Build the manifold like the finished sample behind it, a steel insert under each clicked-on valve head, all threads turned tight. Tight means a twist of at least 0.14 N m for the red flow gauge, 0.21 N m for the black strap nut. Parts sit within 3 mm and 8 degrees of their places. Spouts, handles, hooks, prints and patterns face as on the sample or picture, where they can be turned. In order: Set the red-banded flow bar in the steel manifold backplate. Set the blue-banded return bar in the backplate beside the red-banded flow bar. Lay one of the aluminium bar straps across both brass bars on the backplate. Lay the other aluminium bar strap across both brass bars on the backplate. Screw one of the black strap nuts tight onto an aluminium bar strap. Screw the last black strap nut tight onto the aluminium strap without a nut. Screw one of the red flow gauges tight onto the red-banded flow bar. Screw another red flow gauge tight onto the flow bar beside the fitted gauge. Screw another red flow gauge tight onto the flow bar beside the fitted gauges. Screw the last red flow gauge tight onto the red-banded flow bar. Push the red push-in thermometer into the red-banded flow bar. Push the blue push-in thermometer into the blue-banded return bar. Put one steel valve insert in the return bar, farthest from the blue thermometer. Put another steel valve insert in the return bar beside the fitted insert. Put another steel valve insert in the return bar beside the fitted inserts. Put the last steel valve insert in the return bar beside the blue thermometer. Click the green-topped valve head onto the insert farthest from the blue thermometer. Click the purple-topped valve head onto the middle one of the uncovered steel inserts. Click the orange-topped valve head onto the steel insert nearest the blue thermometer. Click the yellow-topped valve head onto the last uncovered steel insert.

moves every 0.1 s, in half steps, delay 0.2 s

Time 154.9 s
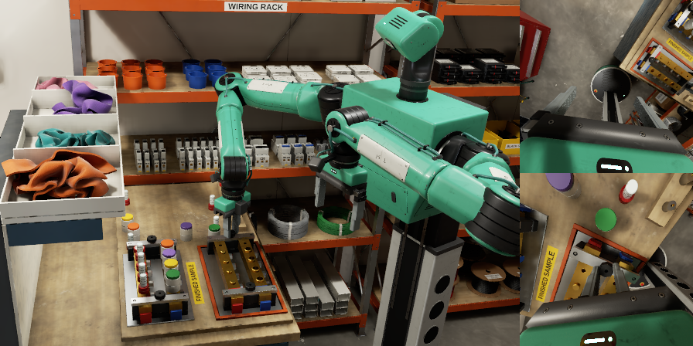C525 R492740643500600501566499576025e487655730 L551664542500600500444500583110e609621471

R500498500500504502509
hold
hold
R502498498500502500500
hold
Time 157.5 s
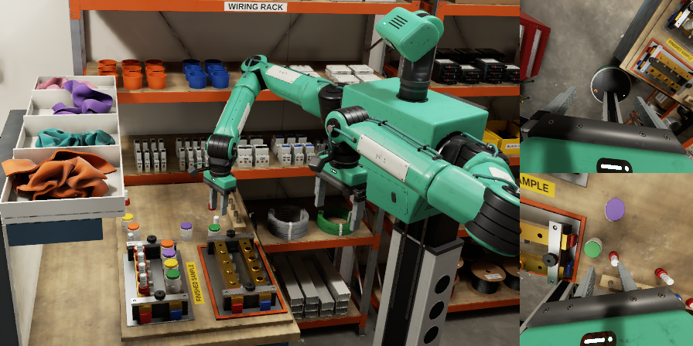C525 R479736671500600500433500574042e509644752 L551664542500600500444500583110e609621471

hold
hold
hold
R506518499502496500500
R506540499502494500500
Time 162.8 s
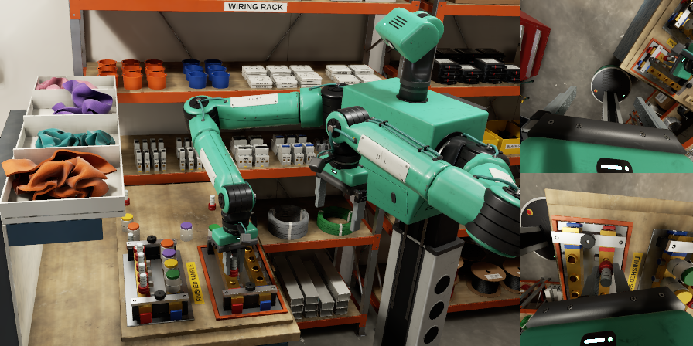C525 R495735586500600500411500454025e467657672 L551664542500600500444500583110e609621471

hold
R502498500
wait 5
R502508500
R502518498
R502522498
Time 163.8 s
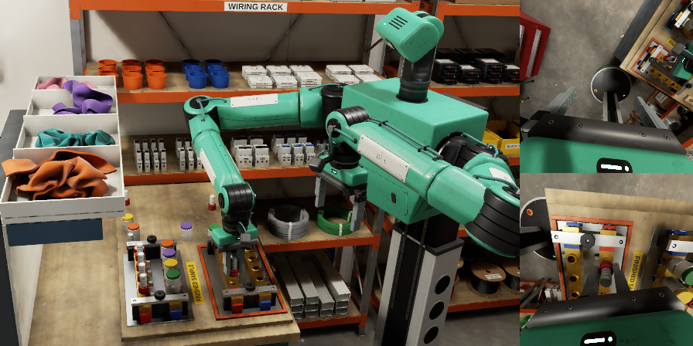C525 R495735586500600500411500454025e467657672 L551664542500600500444500583110e609621471

R502520500500500500500
R502514502
R502510502
R502506502
hold
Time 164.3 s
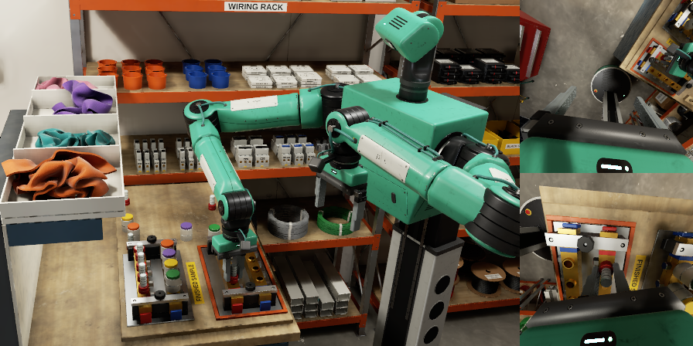C525 R495740586500600500411501454025e467659671 L551664542500600500444500583110e609621471

hold
R502506500500542498500
R502500500500584500500
R502500500500600500500e504518503
R502500500500600498500
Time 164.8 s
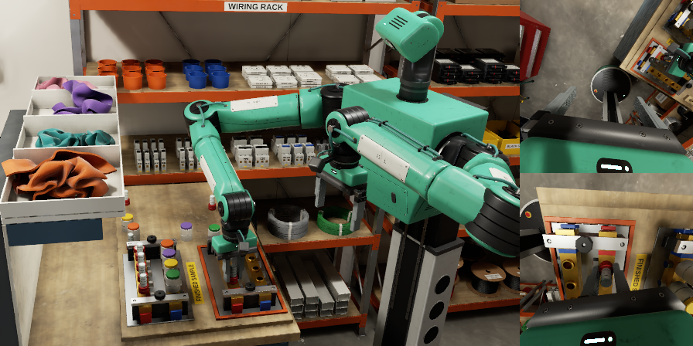C525 R495741586500600500404500473025e467662671 L551664542500600500444500583110e609621471

R502500500500602498500
R502500500500604498500
R502500500500602498500e504516503
R502500500500600498500
R502500500500602500500
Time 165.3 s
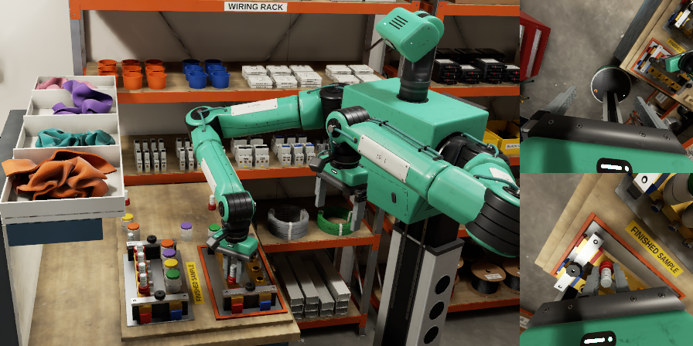C525 R495741586500600501421500561025e468666673 L551664542500600500444500583110e609621471

R500500500498602500500
R500500500498600500500
R500500500500600500500e506520503
R500500500500604500500
R500500500500604500500
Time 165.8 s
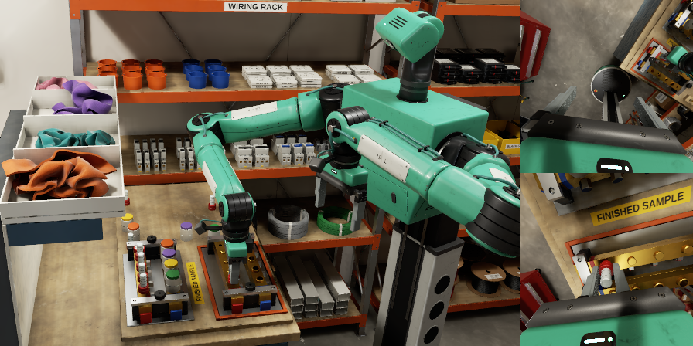C525 R495741586500600501492499600025e470671674 L551664542500600501444500583110e609621471

R502500500498602500500
R502500500498594500500e508520503
R502500502500560498500
hold
R502500502500504500500
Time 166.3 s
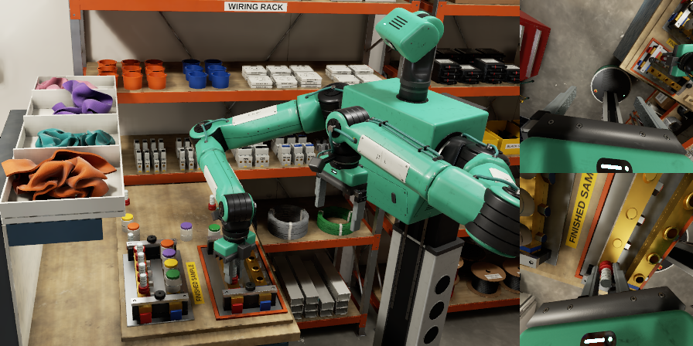C525 R495741586500600500579499562025e472677675 L551664542500600500444500583110e609621471

hold
hold
R502500502500498500510
R502500502500498500509
hold
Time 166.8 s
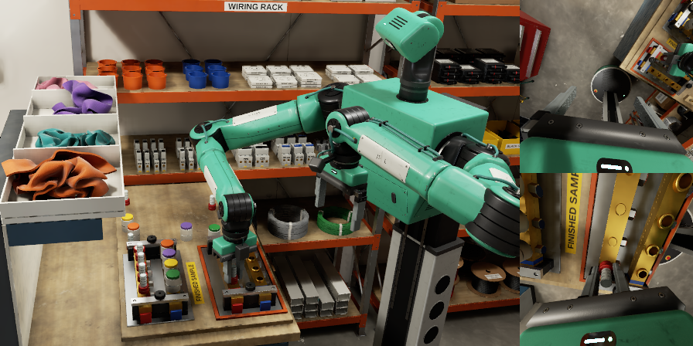C525 R495741586500600500581499558027e472678675 L551664542500600500444500583110e609621471

hold
R502498500500494500500
R502498500500456500500
R502498500500414500500
R500498502500392500500
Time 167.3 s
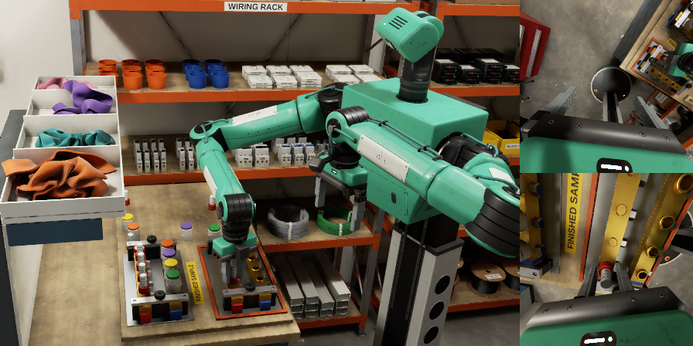C525 R495741586501600501577499563034e472677675 L551664542500600500444500583110e609621471

R500498500498388500500e489468492
R502498502498388500500
R502498502498390502500
R502498502500388502500
R502498500500390502500
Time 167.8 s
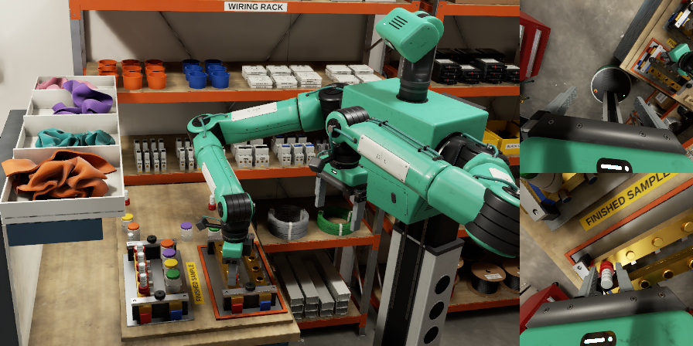C525 R495741586501600500490500599034e469670674 L551664542500600500444500583110e609621471

R502498500500388500500
R502498500500390500500e493474491
R502498500500388500500
R502498502500388500500
R502498502498390500500
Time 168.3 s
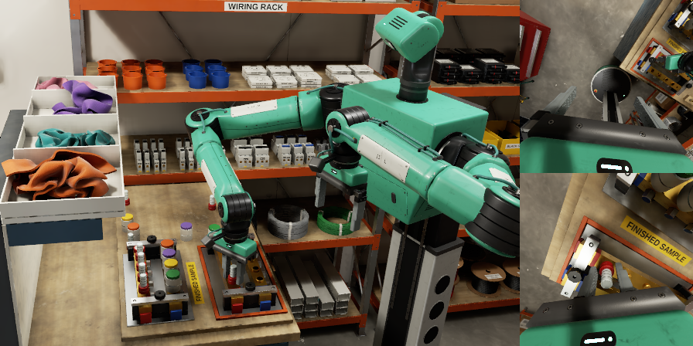C525 R495741586501600501415500552034e468666672 L551664542500600500444500583110e609621471

R502498502498388502500
R502498502500390502500e496478489
R502498500500390500500
R502498500500388500500
R502498500500390500500
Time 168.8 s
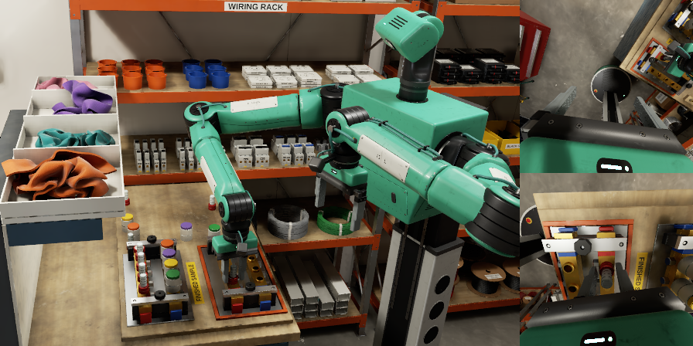C525 R495741586500600501417500445034e467659670 L551664542500600500444500583110e609621471

R502498502500390500500e498480488
R502498502500390500500
R502498502498388500500
R502498500498388500500e498478490
R502498502500390500500
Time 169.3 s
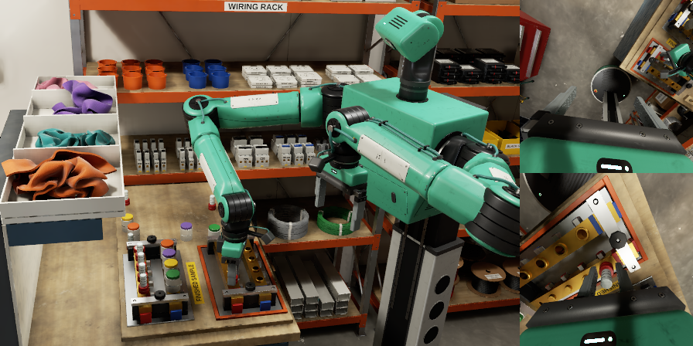C525 R495741586501600501494501400034e466655668 L551664542500600500444500583110e609621471

R502496500500390502500
R502498500500390502500
R502498502500390500500
R502498502500388500500
R502498502500396500500e500484490
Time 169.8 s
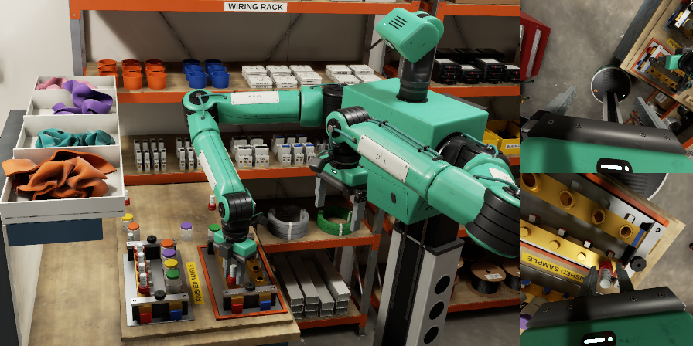C525 R495741586500600500588500452034e466649666 L551664542500600500444500583110e609621471

R502498502500434500500
R500498500500476500500
hold
R502500502500500502466
hold
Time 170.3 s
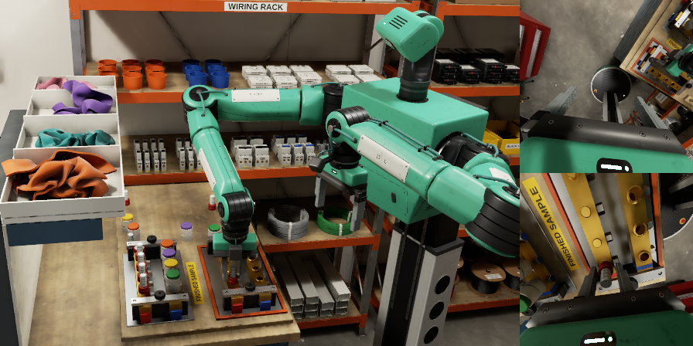C525 R495741586501600501599499510034e466647665 L551664542500600500444500583110e609621471

hold
hold
R502498502500508500500
R502498502500546500500
R502498500500588500500
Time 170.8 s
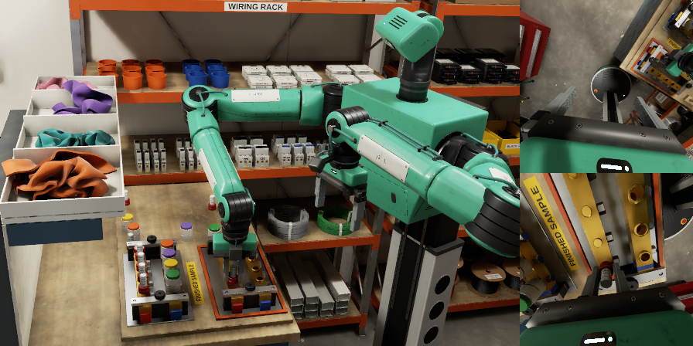C525 R495741586500600501599500510026e466647665 L551664542500600500444500583110e609621471

R504498501500606500500e499512504
R504498501500610500500
R504498501500610498500
R504498501500610498500
R504498501500610500500
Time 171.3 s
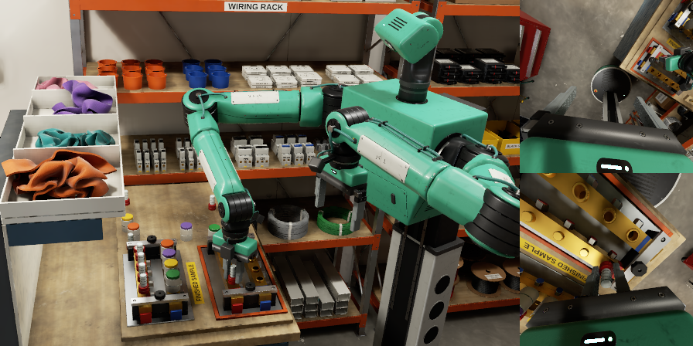C525 R495741586500600501574500433026e466651667 L551664542500600500444500583110e609622471

R504498501500612500500e501514506
R504498501500612498500
R504498501500612498500
R504498501500612498500
R504498501500610498500
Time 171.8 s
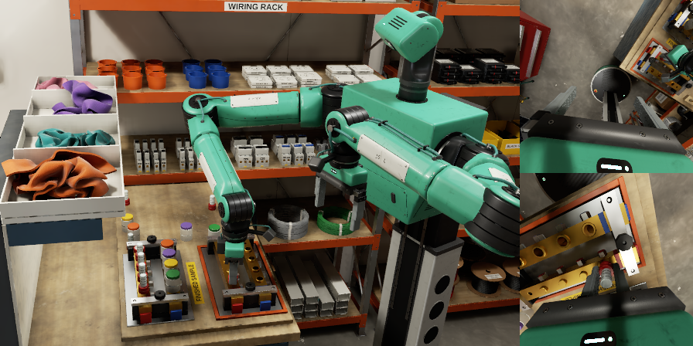C525 R495741586500600501480501402026e466656669 L551664542500600500444500583110e609621471

R504498501500612500500e504520503
R504498501500612498500
R504498501500610498500
R504498501500612498500e503518505
R502498500500612498500
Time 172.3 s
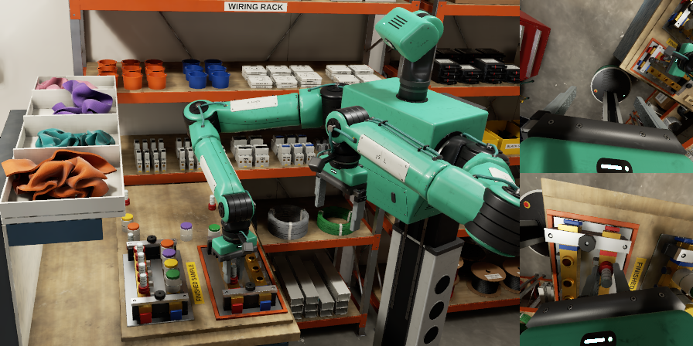C525 R495741586500600501406500466026e467662671 L551664542500600500444500583110e609621471

R502498500500610498500
R502498500498612498500
R502498500498612498500e505520505
R502498500500610498500
R502498498500610498500
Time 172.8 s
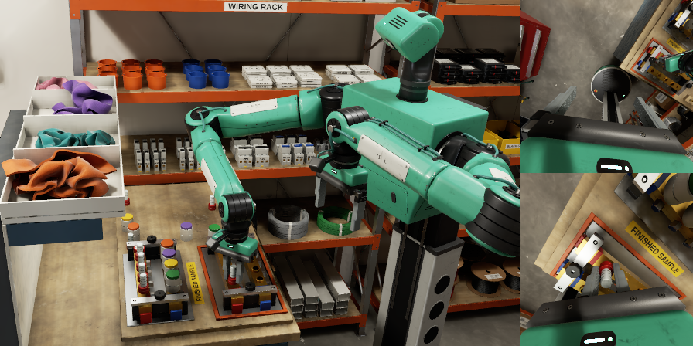C525 R495741586500600501422500563026e469667673 L551664542500600500444500583110e609621471

R502498500498610500500
R502498500498612500500e507522505
R502498500500612500500
R502498500500612500500
R502498500498610498500
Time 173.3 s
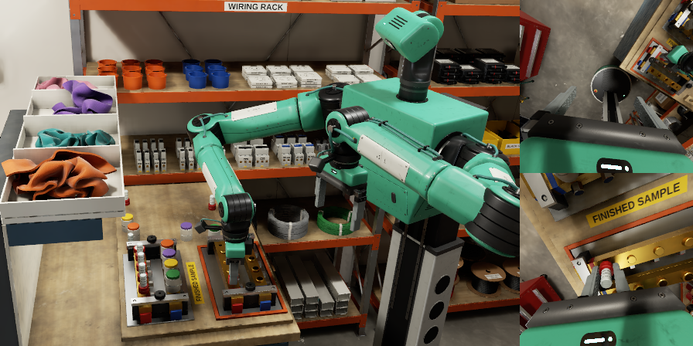C525 R495741586500600501503499600026e470672674 L551664542500600500444500583110e609621471

R502498500498604500500e508522503
R502498500500566500500
R502498500500524500500
hold
hold
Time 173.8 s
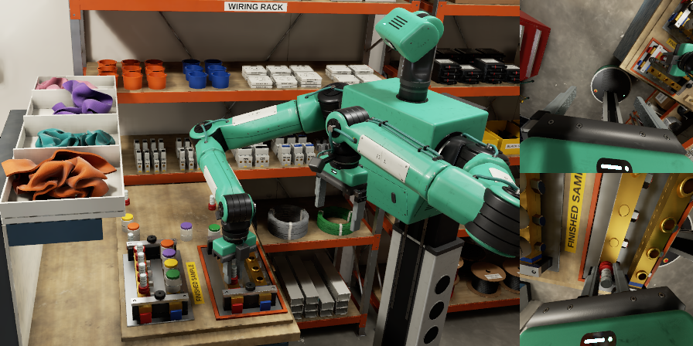C525 R495741586501600500580499560026e472677675 L551664542500600500444500583110e609621471

R502498500500500500510
R502498500500500500508
hold
hold
R502498502500492500500
